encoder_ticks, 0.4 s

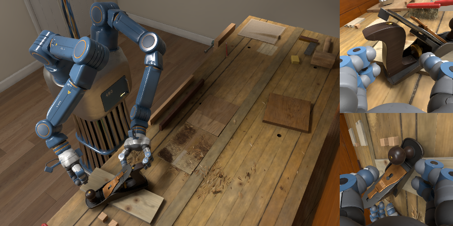R joints -7 70 -73 122 -37 -70 -130, 444 -466 112, 73 -19 -66, -64 16 -75, 48, tips 0 -36 116, 15 34 117, -15 34 117. L joints -3 95 33 73 -40 -28 48, 561 -297 94, 51 -82 -24, -86 -49 -14, 58, tips 0 44 116, 15 -37 117, -15 -36 118. Torso joints 312. Camera 1050 -720 1013, -41 56 -72, 83 56 -4
1966,2844,1218,3438,1622,1257,565,48,0,-36,116,15,34,117,-15,34,117,2010,3127,2427,2884,1593,1735,2594,58,0,44,116,15,-37,117,-15,-36,118,312

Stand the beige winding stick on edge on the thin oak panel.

1963,2838,1213,3449,1617,1250,562,48,0,-36,115,15,35,117,-15,34,117,2015,3117,2422,2909,1602,1723,2586,52,0,38,116,15,-37,117,-15,-36,117,311
